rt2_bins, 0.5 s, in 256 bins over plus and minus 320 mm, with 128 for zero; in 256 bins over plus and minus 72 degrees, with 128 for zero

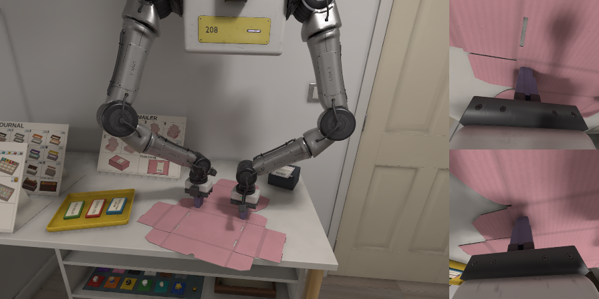R 45 -111 815, 0 0 -100, 39 92 0, 0. L 117 60 815, 0 0 -100, -39 -92 0, 0. Base. Camera 911 -59 1401, -92 5 -38, 4 100 3

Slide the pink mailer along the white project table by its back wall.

0 123 129 128 128 128 133 254 119 131 127 128 128 133 255 128 128 128
